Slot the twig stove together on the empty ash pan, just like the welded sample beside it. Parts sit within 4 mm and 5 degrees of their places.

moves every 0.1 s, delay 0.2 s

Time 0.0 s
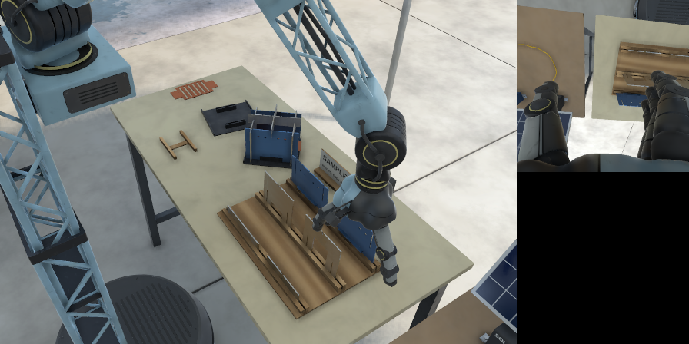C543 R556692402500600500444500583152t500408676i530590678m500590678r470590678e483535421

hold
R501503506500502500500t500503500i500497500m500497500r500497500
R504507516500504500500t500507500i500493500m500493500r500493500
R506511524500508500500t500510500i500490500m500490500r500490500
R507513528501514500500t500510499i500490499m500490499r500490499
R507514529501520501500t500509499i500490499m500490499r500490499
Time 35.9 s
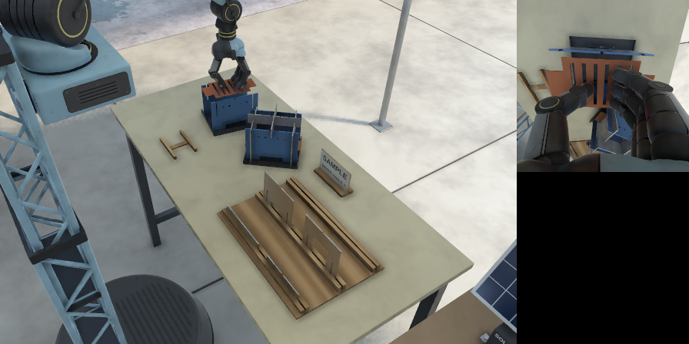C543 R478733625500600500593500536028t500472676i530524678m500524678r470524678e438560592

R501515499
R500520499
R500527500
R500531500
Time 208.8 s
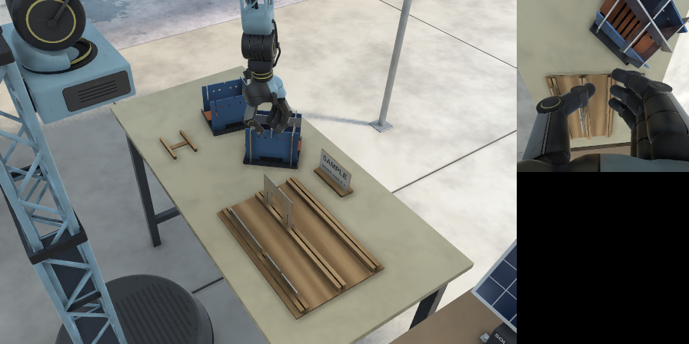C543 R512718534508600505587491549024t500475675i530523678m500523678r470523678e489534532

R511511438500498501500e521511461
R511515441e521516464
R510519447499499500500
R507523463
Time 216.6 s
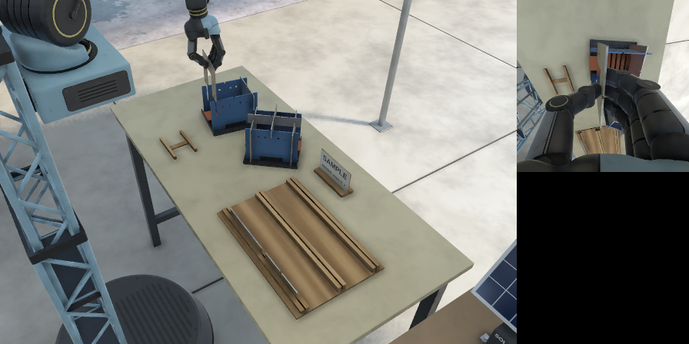C543 R461709619510599505592489536000t500487675i530508678m500508677r470507678e441532576

R500499499
hold
R500499499499500500500
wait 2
R500500500500500499500
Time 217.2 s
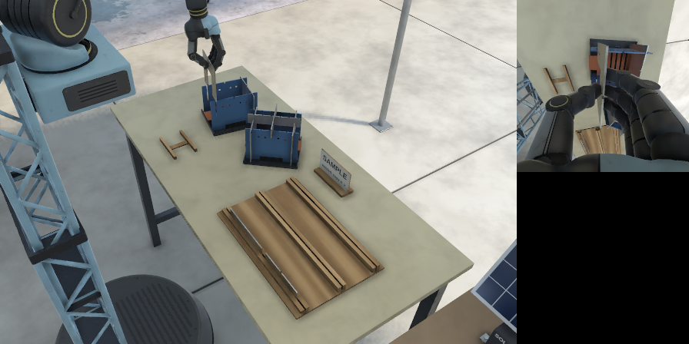C543 R461709619510599504592489536000t500487675i530508678m500508677r470507678e441533576

R500502499
R499503499501499499500
R500504498
R501504499500500499500
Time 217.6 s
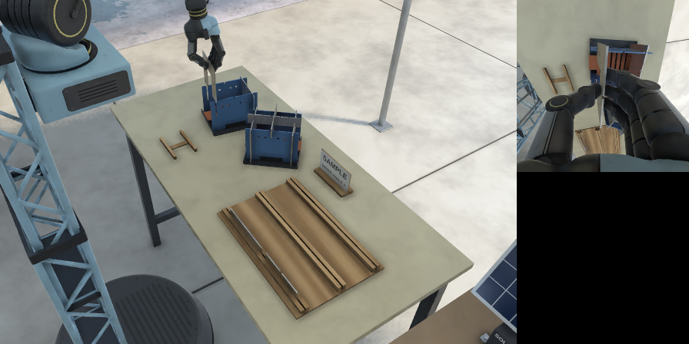C543 R461710618511599504592488536000t500487675i530508678m500508677r470507678e440533577

R500505499
R499503500
R500501500
hold
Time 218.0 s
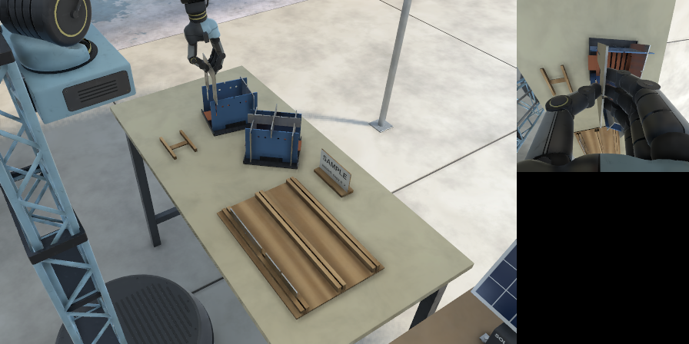C543 R461713618512599505592487537000t500487675i530508678m500508677r470507678e438535579

hold
hold
R500507499
R500517499501499500500
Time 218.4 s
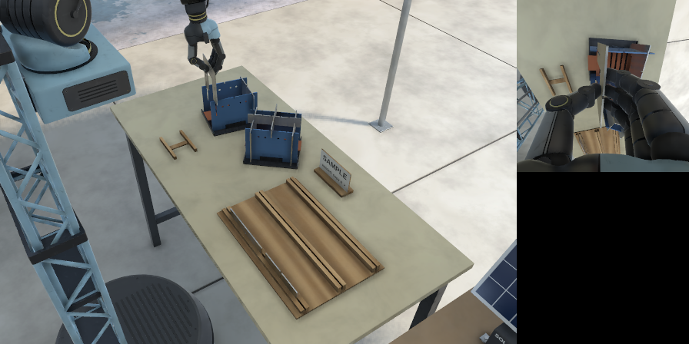C543 R461713618512599505592487537000t500487675i530508678m500508677r470507678e438535580

R500525500
R500526501
R499522500
R500515499500500500500
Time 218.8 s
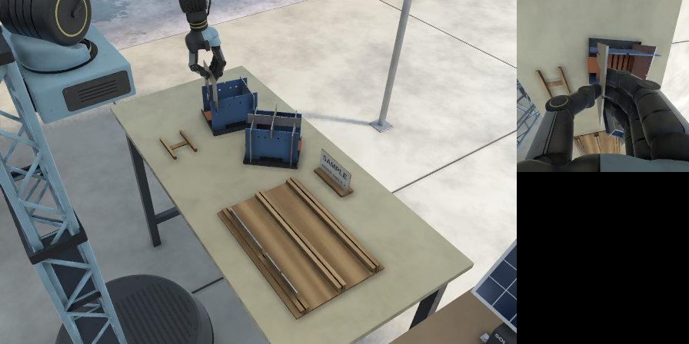C543 R461721618512599505592487537000t500487675i530508678m500508677r470507678e437541583

R500509499
R500508499
R500512499t500522489i500485492
R500518500
